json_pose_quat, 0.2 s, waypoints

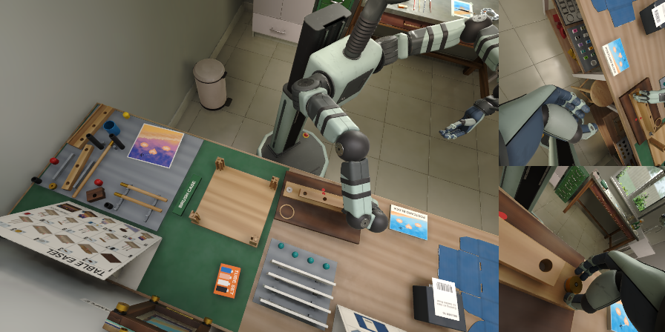R 506 -228 44, 0 0 -100, -37 93 0, 32, tips 12 17 104, 20 63 105, 5 62 105, -8 34 55. L 474 140 244, -32 -91 -28, -39 -14 91, 20, tips 12 -23 105, 18 -55 105, 3 -55 105, -10 -56 102. Base. Camera 439 -750 962, -33 26 -91, 57 82 3
{"right": {"position": [0.506, -0.228, 0.044], "rotation": [0.000, -0.187, 0.982, 0.001], "gripper": 0.032, "thumb": [0.012, 0.017, 0.104], "index": [0.020, 0.063, 0.105], "middle": [0.005, 0.062, 0.105], "ring": [-0.008, 0.034, 0.055]}, "left": {"position": [0.474, 0.140, 0.244], "rotation": [0.602, 0.755, -0.260, -0.002], "gripper": 0.020, "thumb": [0.012, -0.023, 0.105], "index": [0.018, -0.055, 0.105], "middle": [0.003, -0.055, 0.105], "ring": [-0.010, -0.056, 0.102]}, "base": [0.000, 0.000, 0.000]}

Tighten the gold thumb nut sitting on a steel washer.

{"right": {"position": [0.505, -0.229, 0.044], "rotation": [-0.001, -0.371, 0.929, 0.001], "gripper": 0.026, "thumb": [0.012, 0.022, 0.105], "index": [0.020, 0.058, 0.105], "middle": [0.005, 0.058, 0.106]}, "left": {"gripper": 0.019, "index": [0.018, -0.056, 0.105]}}
